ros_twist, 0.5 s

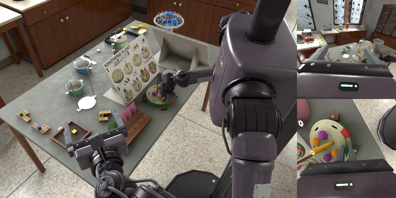R 311 -377 67, 3 -31 -95, -58 77 -27, 10. L 457 259 590, 57 -82 -7, -82 -58 0, 110. Base. Camera 246 594 1041, 13 -69 -71, -98 -19 0

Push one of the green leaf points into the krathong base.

right_twist: {linear: {x: 0.001, y: -0.001, z: -0.007}, angular: {x: 0.00, y: 0.00, z: 0.00}}
right_gripper: {position: 0.025}
left_twist: {linear: {x: 0.000, y: 0.001, z: 0.000}, angular: {x: 0.00, y: 0.00, z: 0.00}}
left_gripper: {position: 0.110}
cmd_vel: {linear: {x: 0.000, y: 0.000}, angular: {z: 0.000}}
